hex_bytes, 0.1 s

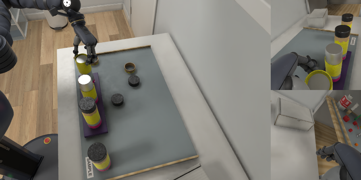R -158 519 -69, 0 100 0, 98 0 -22, 96, tips 15 -12 123, 21 106 124, 4 106 125, -13 107 122, -28 104 102. L -218 576 556, -25 88 -40, -84 0 54, 53, tips 15 -13 124, 24 -81 125, 6 -81 125, -10 -43 56, -22 -42 51. Base. Camera 772, 2 83 56, 100 -2 0

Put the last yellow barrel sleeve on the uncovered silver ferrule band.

8008008008008008000008008008008008008008008008008008008008008008007AB7FF8A7800800800991800800800800800800800800800800800800800800800800800800
